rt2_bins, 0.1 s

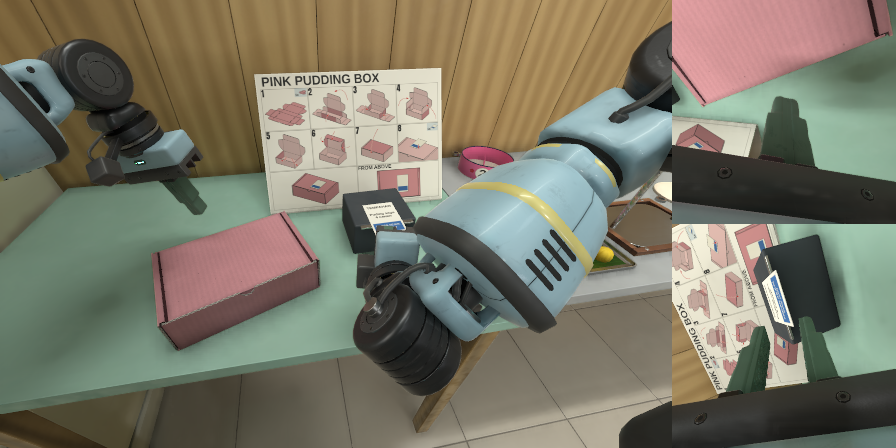R 509 -189 97, 87 -35 -34, -32 12 -94, 28. L 652 96 126, 3 -28 -96, 44 86 -24, 0. Base. Head -16 40. Camera 225 -24 405, 73 -21 -64, -28 -96 0

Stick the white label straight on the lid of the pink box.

0 128 128 128 128 128 128 190 127 126 129 130 125 115 254 128 128 128 128 128
